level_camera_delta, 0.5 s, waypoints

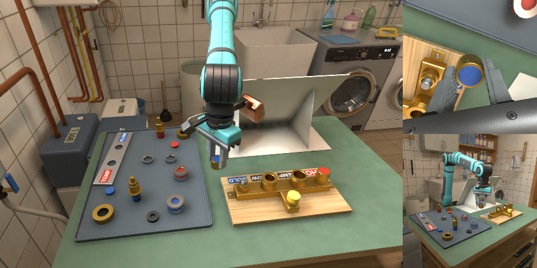R 41 453 516, -1 100 0, -66 -1 75, 33. Base. Camera 1392, 0 58 82, 100 0 0

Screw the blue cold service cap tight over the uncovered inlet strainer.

R572502459500424499484 B500499500
